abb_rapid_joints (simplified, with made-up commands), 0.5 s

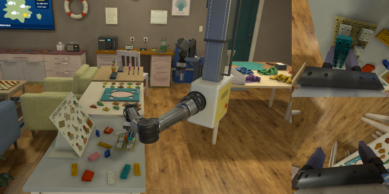R joints 107 74 -82 110 -76 111 -141, 420 -419 292, 0 0 -100, 0 100 0, 94. L joints 56 86 -64 130 83 -85 -18, 349 403 76, 0 0 -100, 88 47 0, 31. Torso joints 279. Base. Camera -439 1446 832, 51 -78 -36, -83 -56 2
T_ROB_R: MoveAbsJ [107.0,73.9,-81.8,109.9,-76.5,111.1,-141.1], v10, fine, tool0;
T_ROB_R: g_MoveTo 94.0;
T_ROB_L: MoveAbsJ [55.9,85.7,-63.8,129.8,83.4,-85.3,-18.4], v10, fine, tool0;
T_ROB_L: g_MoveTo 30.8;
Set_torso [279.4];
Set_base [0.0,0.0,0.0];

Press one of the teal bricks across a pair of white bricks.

T_ROB_L: MoveAbsJ [52.9,87.7,-65.9,128.7,81.0,-80.6,-20.3], v60, fine, tool0;
T_ROB_L: g_MoveTo 0.4;
Set_base [0.0,-0.1,0.0];
